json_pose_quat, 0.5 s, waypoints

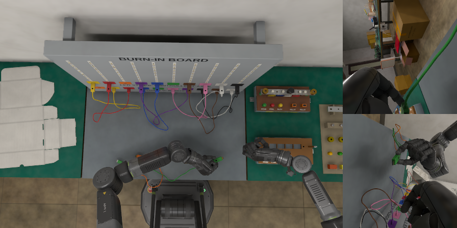R 411 -294 163, 73 34 -59, -43 90 0, 16, tips 17 25 106, 17 69 108, 7 44 74, -10 40 66, -21 39 60. L 318 -147 111, 28 -76 -59, 94 35 0, 5, tips 14 -33 124, 16 -60 125, 7 -45 62, -10 -43 56, -22 -41 51. Base. Camera 383 61 1275, 13 -1 -99, 1 -100 1
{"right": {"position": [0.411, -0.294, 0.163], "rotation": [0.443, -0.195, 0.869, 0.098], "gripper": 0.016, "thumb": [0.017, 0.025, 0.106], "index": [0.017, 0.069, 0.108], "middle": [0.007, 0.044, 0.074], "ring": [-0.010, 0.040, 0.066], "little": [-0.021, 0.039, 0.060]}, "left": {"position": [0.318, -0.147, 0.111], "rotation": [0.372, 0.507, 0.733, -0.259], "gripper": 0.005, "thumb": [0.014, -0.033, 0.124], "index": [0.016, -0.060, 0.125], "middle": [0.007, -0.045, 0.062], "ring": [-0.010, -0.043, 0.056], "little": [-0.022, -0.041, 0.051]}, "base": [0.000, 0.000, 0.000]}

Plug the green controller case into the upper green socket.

{"right": {"position": [0.411, -0.294, 0.162], "ring": [-0.010, 0.040, 0.065], "little": [-0.021, 0.039, 0.061]}, "left": {"position": [0.405, -0.101, 0.167], "rotation": [0.416, 0.352, 0.818, -0.183], "gripper": 0.000, "thumb": [0.017, -0.048, 0.119], "index": [0.017, -0.045, 0.120], "little": [-0.021, -0.041, 0.051]}}
